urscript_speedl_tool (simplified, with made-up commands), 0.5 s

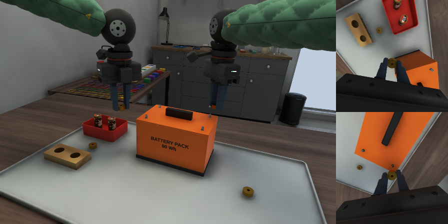R 151 209 589, 0 100 0, -34 0 94, 25. L -125 225 583, 0 100 0, 83 0 56, 23. Camera 389, 2 38 92, 100 -5 0

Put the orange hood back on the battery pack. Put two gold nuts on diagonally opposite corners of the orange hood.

right: speedl(in_tool([0.017, 0.010, 0.024, 0.00, 0.00, -0.18]), a=5)
right: rq_move(223)
left: speedl(in_tool([-0.102, 0.082, -0.012, 0.00, 0.01, -1.05]), a=5)
left: rq_move(222)
